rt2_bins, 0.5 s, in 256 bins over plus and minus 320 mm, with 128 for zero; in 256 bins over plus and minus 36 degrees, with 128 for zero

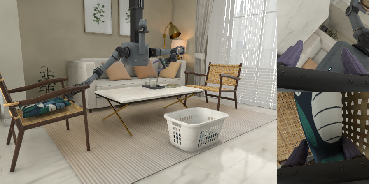R 135 -959 415, -4 -88 -47, 1 47 -88, 75. L 327 34 708, -73 -52 -44, -14 -52 85, 94. Base. Camera 1942 -1420 815, -79 59 -18, 60 80 1

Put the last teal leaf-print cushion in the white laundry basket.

0 128 128 128 129 128 128 125 128 128 128 128 128 128 1 128 128 128
